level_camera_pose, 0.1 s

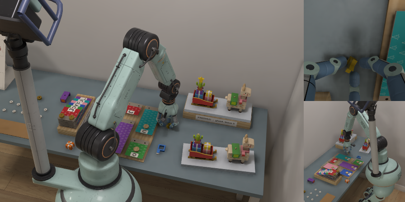R 68 1328 1212, 0 100 -1, -69 0 72, 22, tips 0 -23 146, 15 9 147, -15 9 147. Base. Camera 1354, 0 70 72, 100 1 0
R517832553500600499431500572022t500500500i500500500m500500500 B500500500

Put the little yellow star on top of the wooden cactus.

R517832553500600499431500572017t500504500i496497500m505497500
